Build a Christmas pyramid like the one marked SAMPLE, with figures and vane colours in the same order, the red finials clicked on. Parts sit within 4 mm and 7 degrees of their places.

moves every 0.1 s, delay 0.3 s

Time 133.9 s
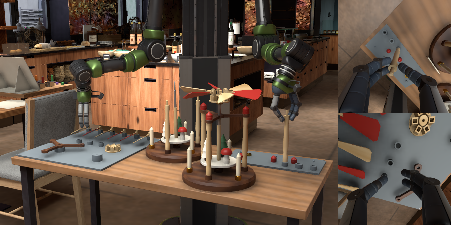C512 R407607723500600493505493400029t500476646i512522647m488522646e479534756 L602586647512599504405512470013t500516645i512485647m488485647e601530736

Lt500483491i500514494m500514494
Lt500481490i500515493m500515493
Li500515493m500516493
hold
hold
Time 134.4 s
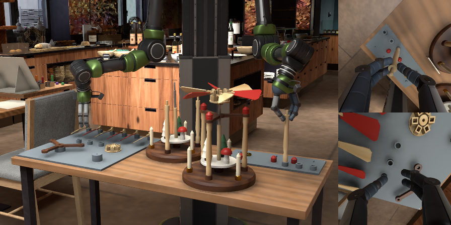C512 R407607723500600493505493400029t500476646i512522647m488522646e479534756 L602586647512599504405512470007t500512644i512488646m488488646e601530736

L501493501
L500486502
L495477505500501499500
L487472511501502499500
L472476523502504499500
L458484535503505499500
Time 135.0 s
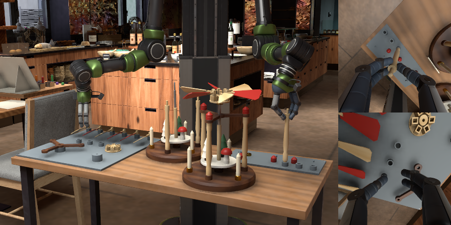C512 R407607723500600493505493400029t500476646i512522647m488522646e479534756 L602584647512599504405513470006t500511644i512488646m488488646e601530736

L446491544504507498500
L441493549504507498500
L439492550503508498500
L440490551502507498500
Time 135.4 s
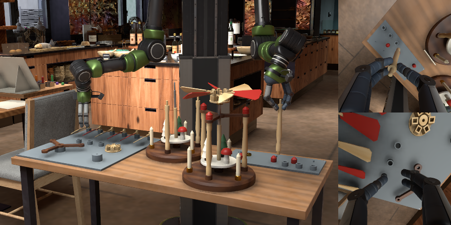C512 R407607723500600493505493400029t500476646i512522647m488522646e479534756 L595577653513599505404514474006t500511644i512488646m488488646e598531740

L441488552501507498500
L442486553501507499500
L443485554501508499500
L444485555501508500500
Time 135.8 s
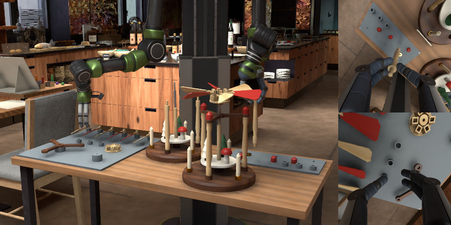C512 R407607723500600493505493400029t500476646i512522647m488522646e479534756 L572573671518598507403518484006t500511644i512488646m488488646e595534755

L444486556501508500500
L444488556501508500500
L443491555502508500500
L442494555502508500500
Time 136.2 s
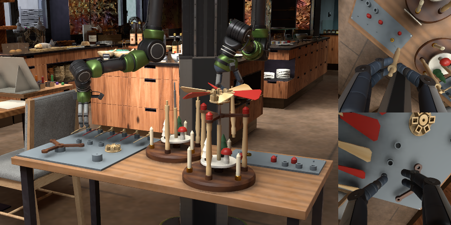C512 R407607723500600493505493400029t500476646i512522647m488522646e479534756 L553569689520598505402521493006t500511644i512488646m488488646e596534762

L441497554503508500500
L439500552503508500500
L436503546502508501500
L433504537501508502500
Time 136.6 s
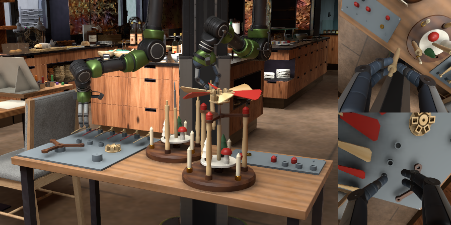C512 R407607723500600493505493400029t500476646i512522647m488522646e479534756 L536566705522598505402522501006t500511644i512488646m488488646e597534763

L432506516499507505500
L433508495498505507500
L442511478497503508500
L453513472497502507500
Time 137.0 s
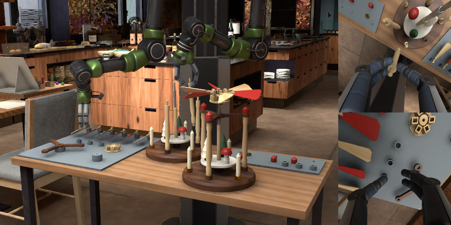C512 R407607723500600493505493400029t500476646i512522647m488522646e479534756 L516567720523597504403522510006t500511644i512488646m488488646e591534759

L468515475497501506500
L481515483
L491511491498500503500
hold
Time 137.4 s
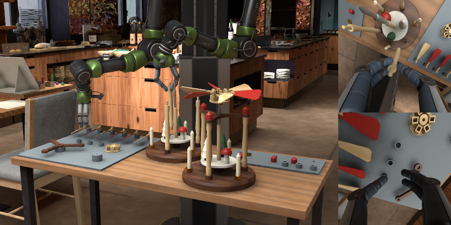C512 R407608723500600493505493400029t500476646i512522647m488522646e479534756 L495570716516599501402516515006t500511644i512488646m488488646e578532753

hold
hold
hold
L501500500t500484492i500515493
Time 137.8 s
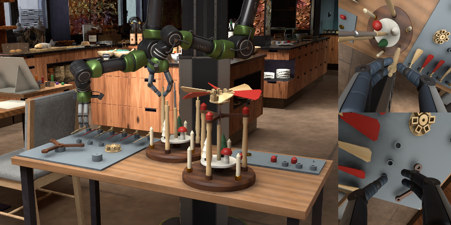C512 R407607723500600493505493400029t500476646i512522647m488522646e479534756 L490574712513599499402513515006t500511644i512488646m488488646e575531751

L502502500
L502504499
L503505499
L502506500
L502506500
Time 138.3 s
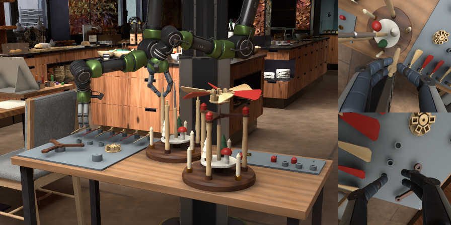C512 R407608723500600493505493400029t500476646i512522647m488522646e479534756 L490575711513599498402513515006t500511644i512488646m488488646e575531751

L501506501
L501506501
L501507501
L502508501
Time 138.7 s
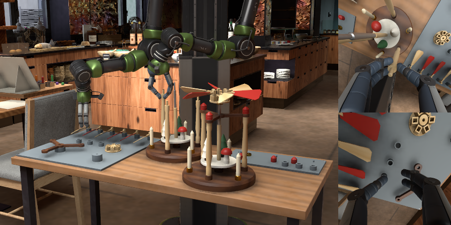C512 R407607723500600493505493400029t500476646i512522647m488522646e479534756 L491577711513599498402513515006t500511644i512488646m488488646e576531751

L501499501
L502499501
hold
hold
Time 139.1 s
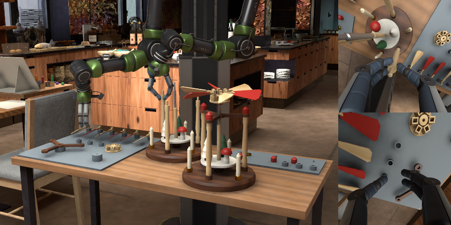C512 R407607723500600493505493400029t500476646i512522647m488522646e479533756 L490578711512599498402512515005t500511643i512488645m488488645e576531751

hold
hold
L502498502
L501497501
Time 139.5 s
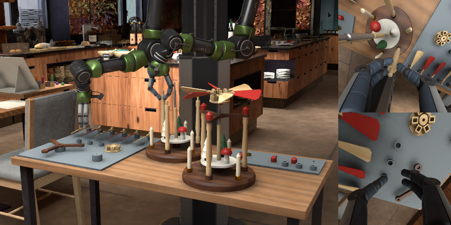C512 R407608723500600493505493400029t500476646i512522647m488522646e479534756 L490578711513599498402513515005t500511643i512488645m488488646e576531751

L501496501
L501496501
L501496501
hold
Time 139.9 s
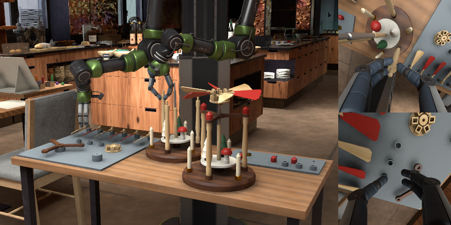C512 R407607723500600493505493400029t500476646i512522647m488522646e479534756 L491577711513599498402513515005t500511643i512489645m488488646e576531751

hold
hold
hold
L501499501t500485494m500516493
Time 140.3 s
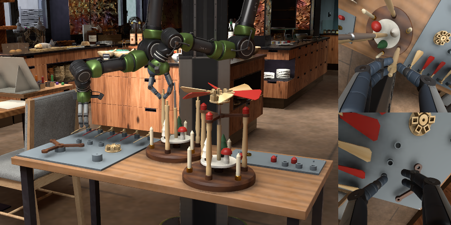C512 R407608723500600493505493400029t500476646i512522647m488522646e479534756 L491576711513599498402513515005t500511643i512489645m488488646e576531751

hold
hold
L501500502
L501501503
hold
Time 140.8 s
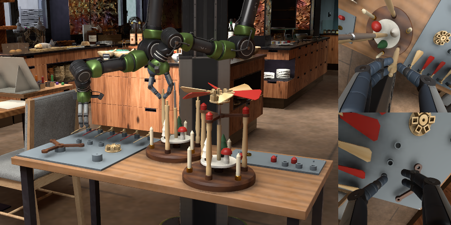C512 R407607723500600493505493400029t500476646i512522647m488522646e479534756 L491576711513599498402513515006t500512644i512489645m488489646e576531751

L501501503
L501501502
hold
L501501501
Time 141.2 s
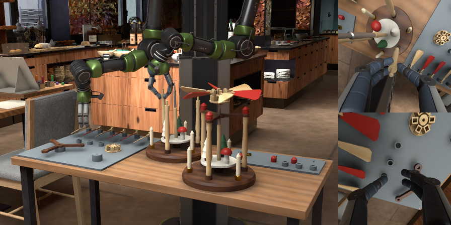C512 R407607723500600493505493400029t500476646i512522647m488522646e479534756 L491577711513599498402513515006t500512644i512489645m488489645e576531751

L501503501
L501505501
L501507501
L501508501
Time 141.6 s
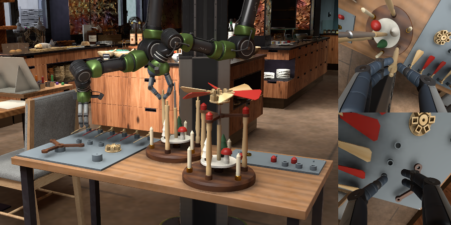C512 R407607723500600493505493400029t500476646i512522647m488522646e479534756 L491577711513599498402513515006t500512644i512489645m488489645e576531751

L501499501
L502499501
hold
hold
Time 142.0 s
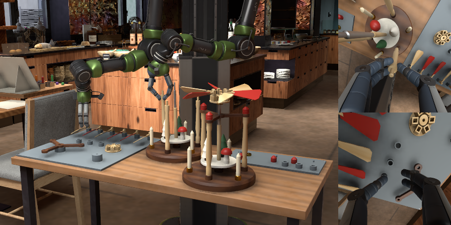C512 R407607723500600493505493400029t500476646i512522647m488522646e479533756 L490578711512599498402512515005t500512644i512489645m488489645e576531751

hold
hold
L502499502
L502498502
